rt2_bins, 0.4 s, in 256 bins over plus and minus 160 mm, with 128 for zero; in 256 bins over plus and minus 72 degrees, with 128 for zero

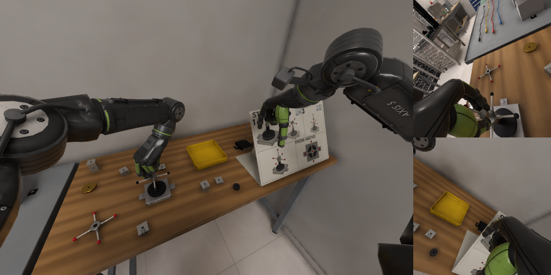R 395 -296 1124, 0 0 -100, 100 0 0, 57, tips 15 -4 125, 15 92 126, 6 44 74, -10 41 67, -22 39 59. L 484 64 976, 0 0 -100, 54 -84 0, 10, tips 14 -34 124, 24 -58 125, 7 -59 125, -10 -43 56, -22 -42 51. Base. Camera 108 -27 1342, 80 -22 -56, -27 -96 0

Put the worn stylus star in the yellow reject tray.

0 131 139 128 128 128 131 167 128 139 128 128 118 128 128 128 128 128 128 128 128 128 128 119 170 144 128 128 128 255 128 128 128 128 128 128 128 128 128 128 128 128 128 128 128 128 128 128
